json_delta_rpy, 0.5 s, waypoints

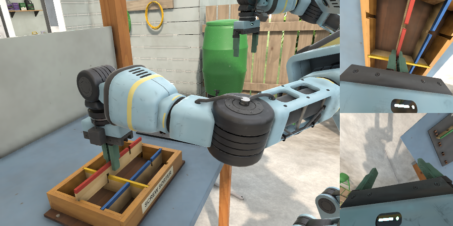R 504 15 1039, 0 0 -100, 0 100 0, 110. L 391 698 865, -1 0 -100, -90 -43 1, 5. Base. Camera -111 894 1207, 73 -56 -38, -62 -78 -6

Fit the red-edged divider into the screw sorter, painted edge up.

{"right": {"position": {"x": 0.0, "y": 0.1, "z": 0.0}}, "left": {"position": {"x": -0.6, "y": 1.0, "z": -12.4}, "rotation": {"roll": -0.1, "pitch": 0.0, "yaw": 0.0}, "grip": 0.00}, "base": {"forward": -0.1, "left": 0.0, "turn_left": 0.0}}
